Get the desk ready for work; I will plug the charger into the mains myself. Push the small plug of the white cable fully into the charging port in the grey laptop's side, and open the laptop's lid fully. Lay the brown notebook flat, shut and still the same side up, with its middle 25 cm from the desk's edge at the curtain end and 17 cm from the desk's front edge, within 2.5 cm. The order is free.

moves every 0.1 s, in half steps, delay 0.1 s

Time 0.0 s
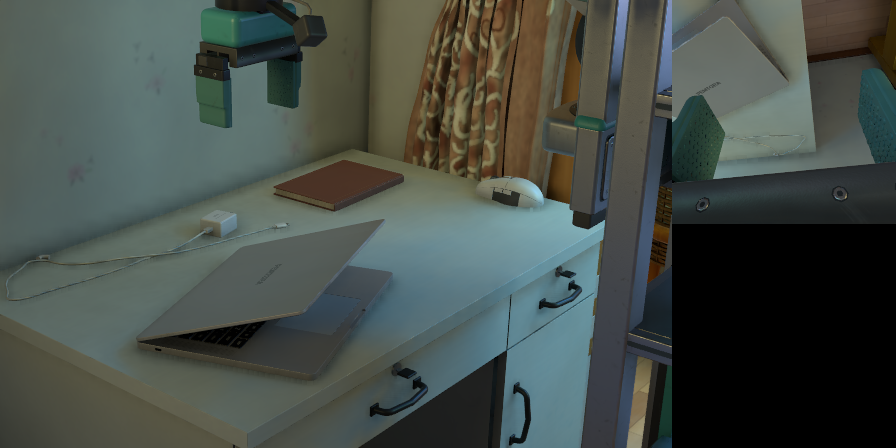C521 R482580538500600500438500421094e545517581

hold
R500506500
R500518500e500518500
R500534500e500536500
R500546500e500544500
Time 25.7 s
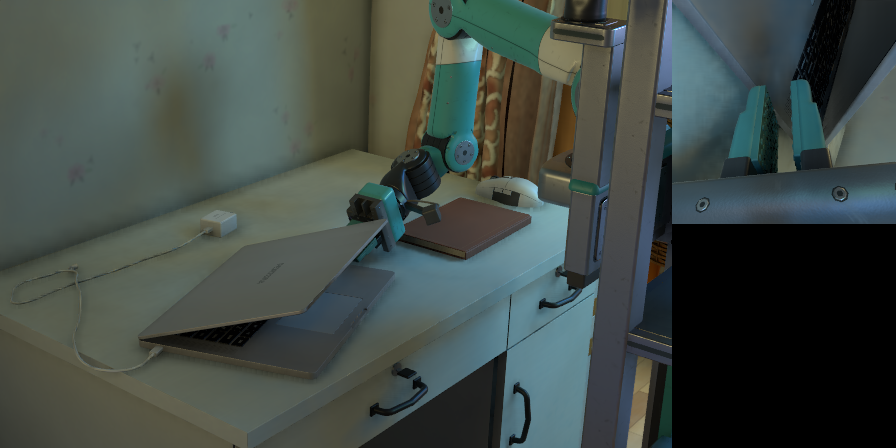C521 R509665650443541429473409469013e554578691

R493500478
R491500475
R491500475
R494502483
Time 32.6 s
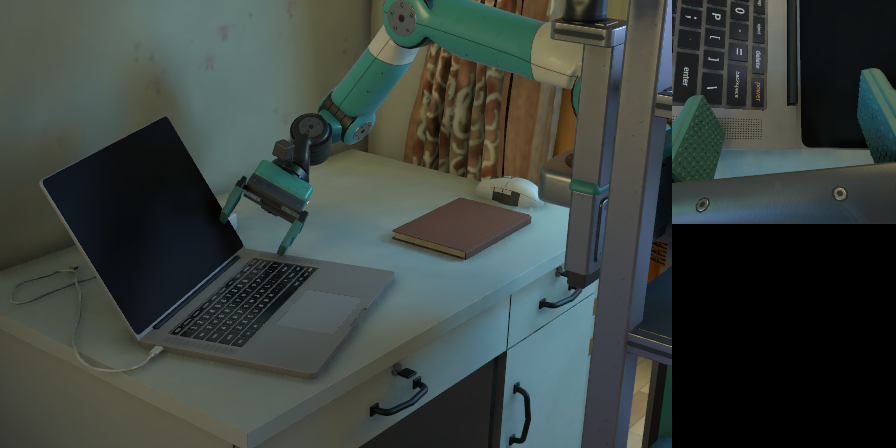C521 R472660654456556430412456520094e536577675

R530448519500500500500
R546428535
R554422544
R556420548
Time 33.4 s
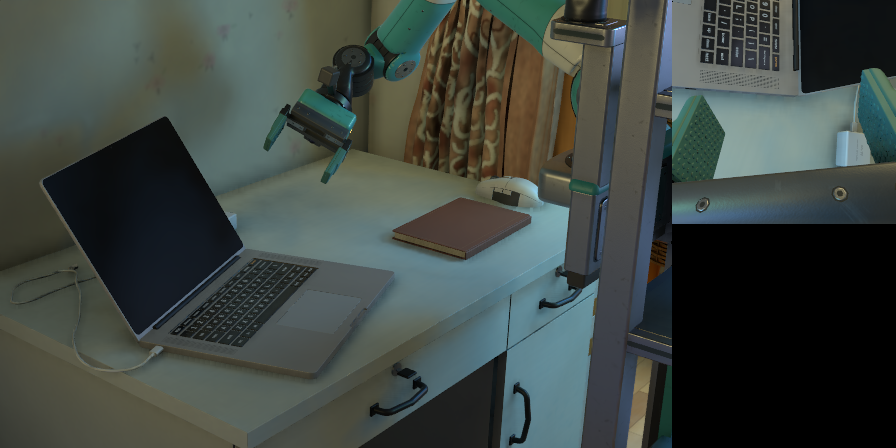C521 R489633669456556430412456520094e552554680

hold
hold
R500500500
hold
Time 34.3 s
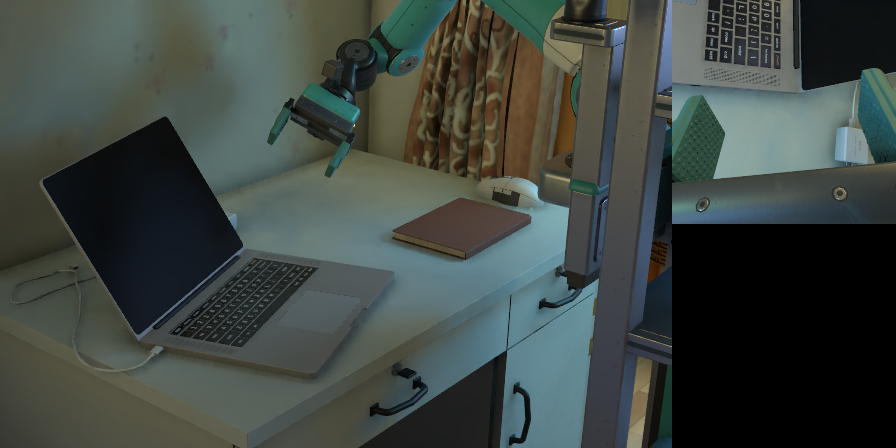C521 R490633669456556430412456520094e552554681

done
